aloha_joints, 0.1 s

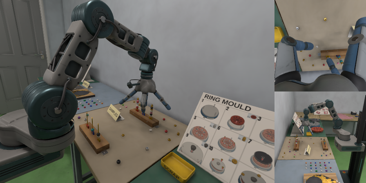R joints 66 -71 23 94 1 62 -35, 536 -117 149, 1 0 -100, 76 64 1, 65, tips 0 -40 146, 124 0 138, 0 44 154, -124 0 138. Torso joints 572. Base. Camera 80 -560 442, 64 71 -31, 76 -65 7
[1.156, -1.246, 0.407, 1.643, 0.010, 1.081, -0.619, 0.41, 0.000, -0.040, 0.146, 0.124, 0.000, 0.138, 0.000, 0.044, 0.154, -0.124, 0.000, 0.138, 0.572, 0.000, 0.000, 0.000]

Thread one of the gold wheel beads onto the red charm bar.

[1.204, -1.334, 0.345, 1.787, 0.000, 1.006, -0.571, 0.28, 0.000, -0.028, 0.128, 0.124, 0.000, 0.138, 0.000, 0.032, 0.128, -0.124, 0.000, 0.138, 0.572, 0.000, 0.000, 0.000]
